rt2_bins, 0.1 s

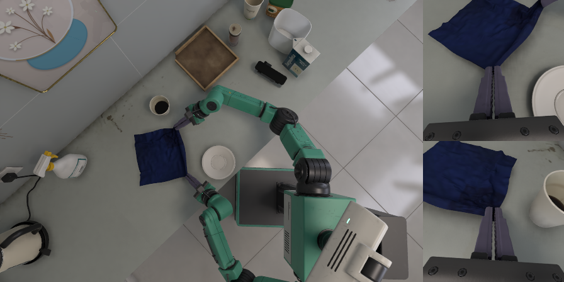R 556 -376 40, 68 35 -64, 46 -89 1, 3. L 498 -156 41, 61 -46 -64, -61 -80 0, 2. Camera 401 -214 1148, 0 -9 -100, -100 -3 0

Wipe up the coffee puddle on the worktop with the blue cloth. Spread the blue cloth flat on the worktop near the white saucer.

0 122 126 123 128 128 128 242 122 127 124 128 128 127 244
